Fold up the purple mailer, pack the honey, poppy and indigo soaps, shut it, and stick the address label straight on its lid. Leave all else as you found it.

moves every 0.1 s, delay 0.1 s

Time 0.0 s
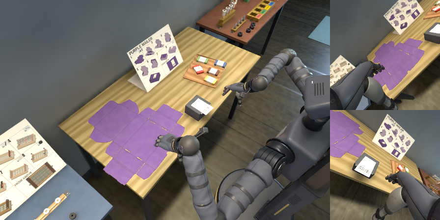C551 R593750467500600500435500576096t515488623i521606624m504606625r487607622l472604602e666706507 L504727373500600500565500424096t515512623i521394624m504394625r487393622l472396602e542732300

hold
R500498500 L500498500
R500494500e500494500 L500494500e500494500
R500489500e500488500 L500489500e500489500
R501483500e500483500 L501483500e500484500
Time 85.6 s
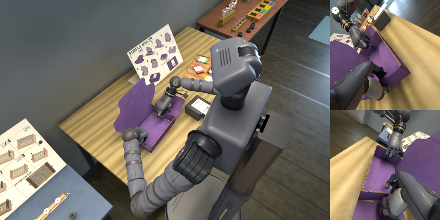C551 R495778461500599488425492434014t514525606i518565607m507544568r490542559l478540554e588737474 L463781415479598503447491416006t514464623i523444623m505444623r490458561l479461556e475739319

R501456510500499501500m500501505r500500503l500500503 Lr499499498l500500498
R510463520501498505500m500501502r500500502l500500502 Lt505472487r499499498l500500498
R520472531502497508500t501500500r500500502 L501509499
R529483539503497511500r500500502l501500501 Lm498510495r500500498l500499498
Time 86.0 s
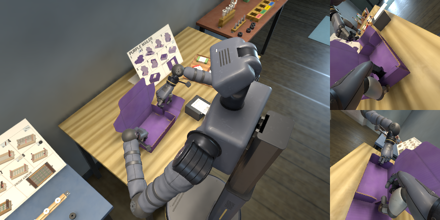C551 R498760467495599490427490433012t516527607i517566608m506543574r490541564l478540558e590731480 L463781415480598503447492416004t514463622i523444623m507444623r490457558l479460553e475739319

R533491543504496512500r500500502l501500501e541484501 Lt505472487i498512495m498512494r500500498
R533496543504496512500r500499501e537487497 Le505503501
R529497539503496511500r500499501l500499501e530489496
R519498526502498507500 Li499512496r500500499l500499499
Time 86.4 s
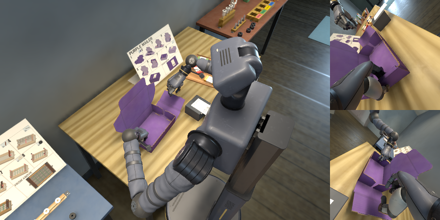C551 R511756485478597495433481428012t517527607i517566608m506543574r490541566l479540559e606724482 L463781415480598503447492416003t514463622i522444623m504444623r490457557l478460552e475739319

R508500513501499503500
hold
R499501501
hold
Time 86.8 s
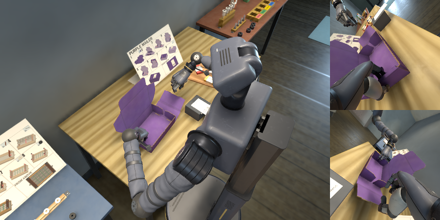C551 R515755490473596496435478427012t517527607i517566608m506543574r490540566l478539559e611723481 L463781415480598503447492416003t514463622i523444624m504444623r490457556l478459551e475739319

hold
Rt500499501i500501502m500500501
Rt501493508i499509510m499501511
Rt501480517i501523517m499511532
Rt500469515i505532513m498539546
Rt500470507i504527504m501559536 Lt505471487i497513495m501512495
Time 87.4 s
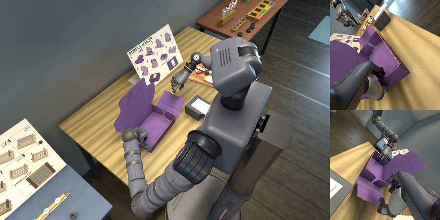C551 R515755490473596496435479427028t518519617i516579620m505544590r490540566l478539559e611723481 L463781415480598503447492416003t514463622i523445624m504444623r490457556l478459551e475739319

Rt497481500i505513499m501544516
Ri503505499m502527502
Rt498497499
hold
